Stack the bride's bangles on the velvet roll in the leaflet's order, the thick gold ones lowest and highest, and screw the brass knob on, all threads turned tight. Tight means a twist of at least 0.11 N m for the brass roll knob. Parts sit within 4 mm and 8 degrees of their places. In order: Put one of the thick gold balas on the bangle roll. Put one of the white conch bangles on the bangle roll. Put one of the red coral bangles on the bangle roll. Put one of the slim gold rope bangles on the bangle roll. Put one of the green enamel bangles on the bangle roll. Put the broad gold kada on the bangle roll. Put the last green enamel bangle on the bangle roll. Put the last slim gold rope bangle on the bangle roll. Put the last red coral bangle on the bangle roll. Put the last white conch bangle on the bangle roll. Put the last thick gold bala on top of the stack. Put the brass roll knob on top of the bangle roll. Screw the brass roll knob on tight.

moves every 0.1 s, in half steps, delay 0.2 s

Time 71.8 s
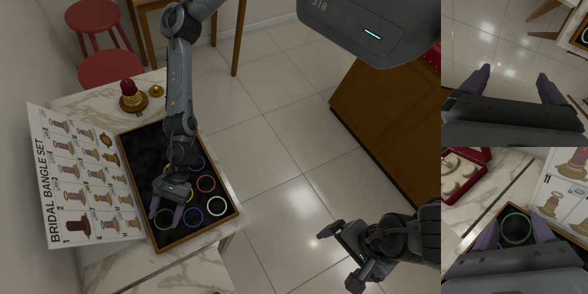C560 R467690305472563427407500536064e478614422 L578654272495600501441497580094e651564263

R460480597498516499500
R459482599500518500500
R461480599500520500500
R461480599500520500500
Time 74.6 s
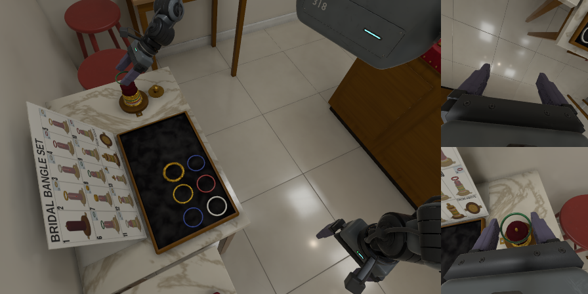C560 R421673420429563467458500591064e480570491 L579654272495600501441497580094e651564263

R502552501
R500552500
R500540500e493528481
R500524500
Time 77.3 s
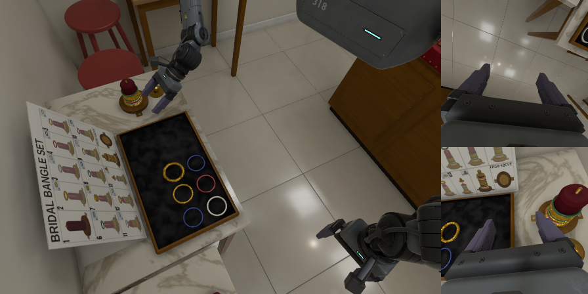C560 R450683394436563456443500582082e478589482 L579654272495600501441497580094e651564263

R547516401501474498500
R547516403501474498500e491538450
R549518403501474498500
R547516403502474501500
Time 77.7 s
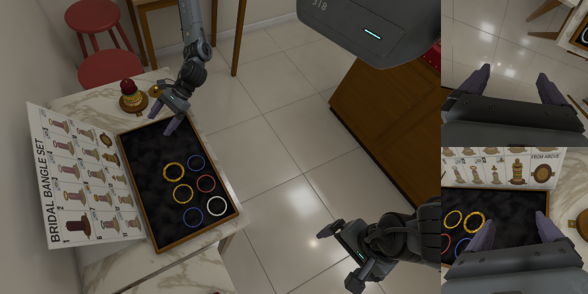C560 R460687372446564445428500570082e477599473 L579654272495600501441497580094e651564263

R547516403502474499500
R547516403501474498500
R546516405501476498500
R546516405501480498500
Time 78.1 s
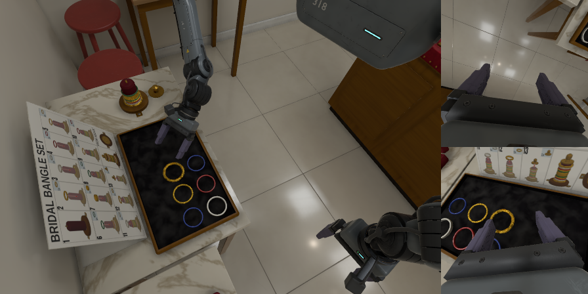C560 R470690350458565436416500554082e476607460 L579654272495600501441497580094e651564263

R543514408500482500500
R541512418500486500500
R530510440501490498500
R519508461501494498500
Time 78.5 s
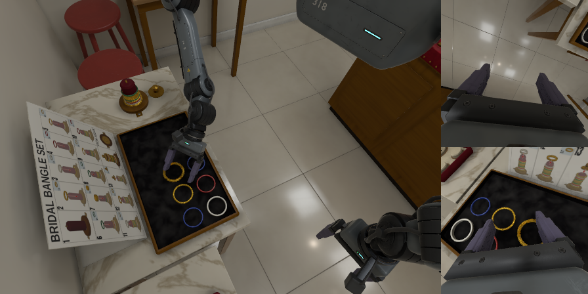C560 R480693330468565431409500542082e478615445 L579654272495600501441497580094e651564263

R507502481
R503500495
hold
hold
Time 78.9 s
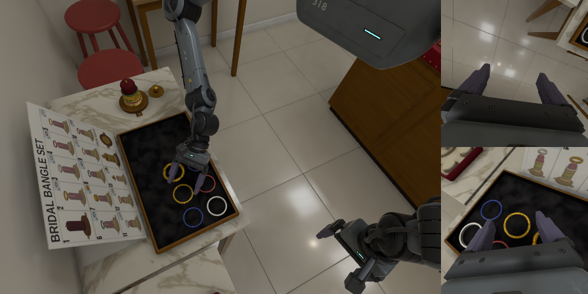C560 R482694325470565430408500540082e479616441 L579654272495600501441497580094e651564263

R496510493
R492524483
R493534481
R495538486
R497532495
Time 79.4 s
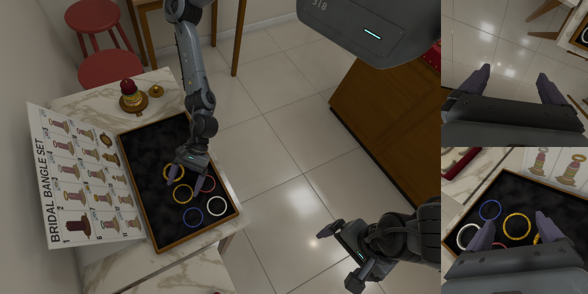C560 R481698322470565430408500540082e481618437 L579654272495600501441497580094e651564263

R500520500
R500510500
hold
hold
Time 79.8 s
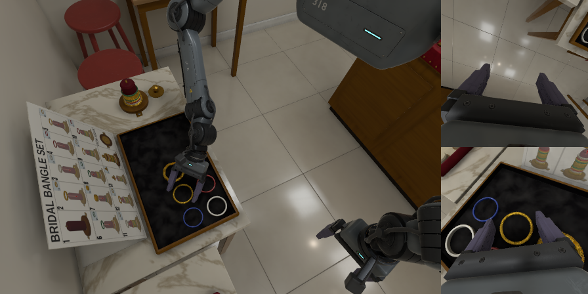C560 R481703321470565430408500540082e482620435 L579654272495600501441497580094e651564263

R501502502
R501502502500500500482
hold
hold
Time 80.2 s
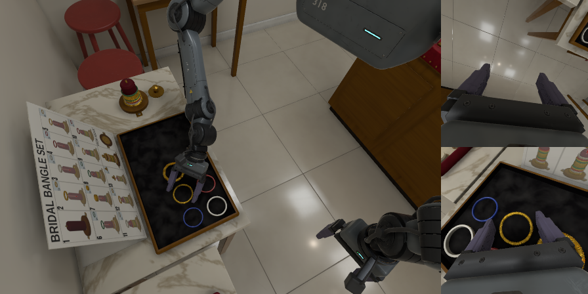C560 R480704321470565430408500540082e482620435 L579654272495600501441497580094e651564263

hold
hold
hold
R502500501
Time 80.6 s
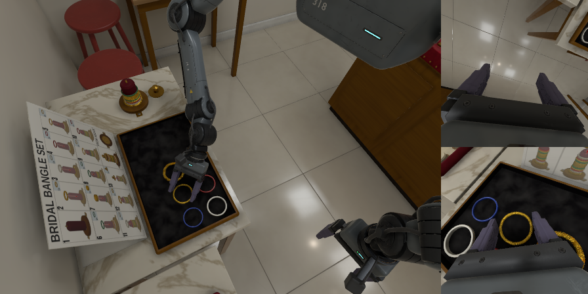C560 R480704321470565430408500540069e482620435 L579654272495600501441497580094e651564263

R502490501500500500495
R499474504
R490452514e473472522
R480438530500502500500e467462539
R464444557501506498500
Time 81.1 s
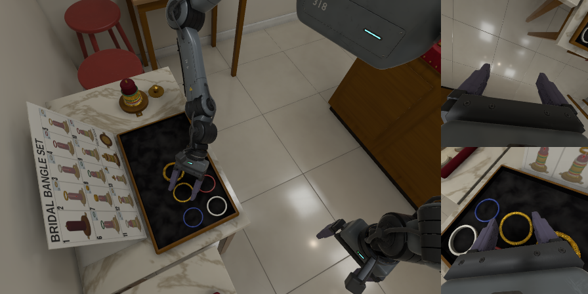C560 R480698322469565430408500540069e480617438 L579654272495600501441497580094e651564263

R452458578501512498500
R445470589500516500500
R443474590500518500500
R442476592500520500500
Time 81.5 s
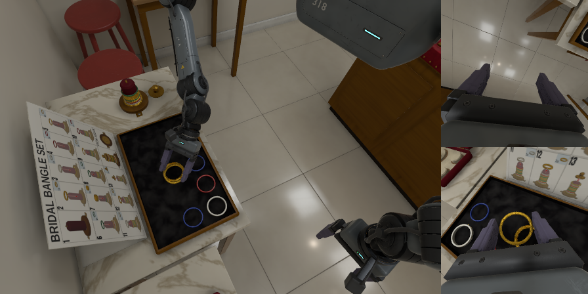C560 R471688338464565433412500547069e475608452 L579654272495600501441497580094e651564263

R442476592500522500500
R444474593499524502500
R444474593499526502500
R442476592500526500500
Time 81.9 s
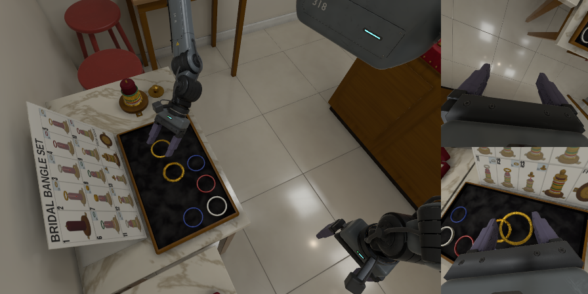C560 R458682358454565440421500561069e474599468 L579654272495600501441497580094e651564263

R442476594500526500500
R442474594500526500500
R442476592500524500500
R442476592502524501500
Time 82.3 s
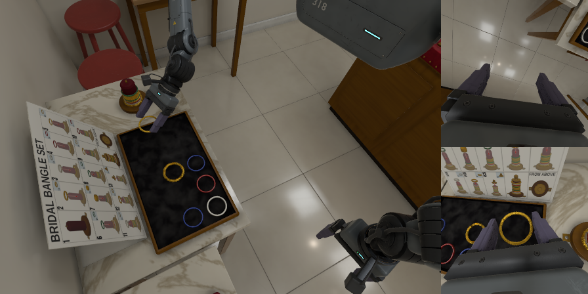C560 R446677379443565450434501575069e475588479 L579654272495600501441497580094e651564263

R444476595502524501500
R444480595500522500500
R444484593500518500500
R445490589500516500500
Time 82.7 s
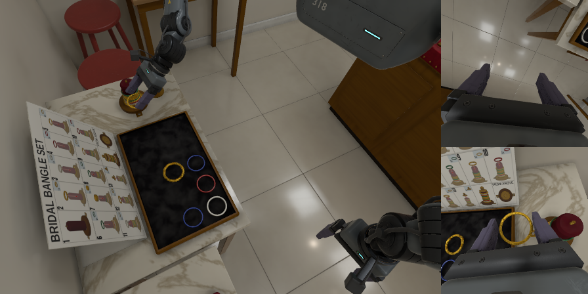C560 R433672400435565461449500586069e478576488 L579654272495600501441497580094e651564263

R449494582500514500500
R462498564500510500500
R477500541502506501500
R489502520
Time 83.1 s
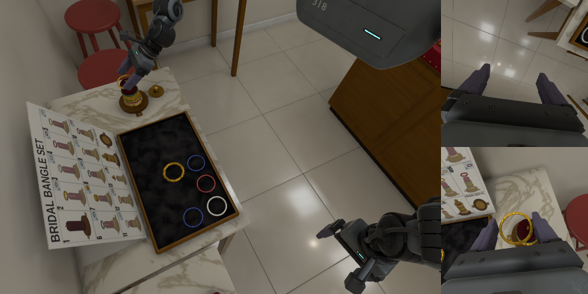C560 R423670417432565467458501591069e480567492 L579654272495600501441497580094e651564263

hold
hold
hold
R502514499
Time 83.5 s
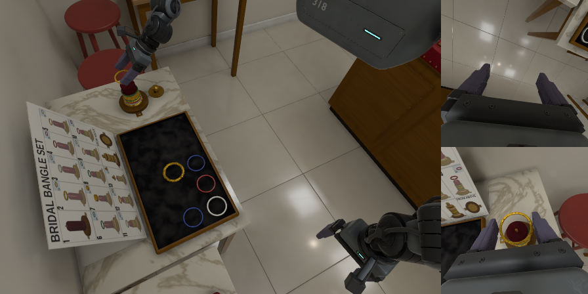C560 R421670420431565469458500591069e480566492 L579654272495600501441497580094e651564263

R502528499
R502538499
R502542499
R502546501
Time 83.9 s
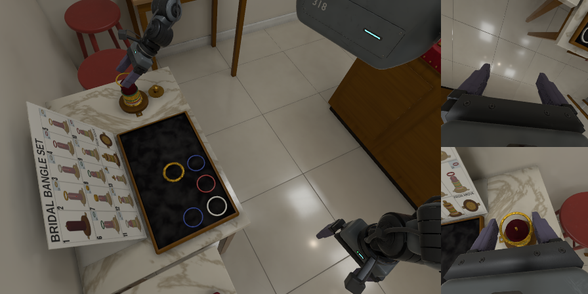C560 R421676420431565469458500591069e479571491 L579654272495600501441497580094e651564263

R500546500
R500534500
R500522500
hold
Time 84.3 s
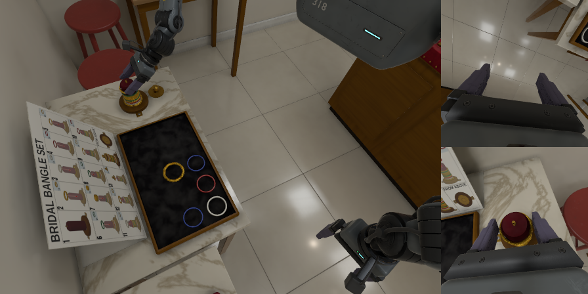C560 R422685420431565469458500591069e479578488 L579654272495600501441497580094e651564263

R500502500
hold
R500500500
R500500500498500499510
hold
R500500500500500500500
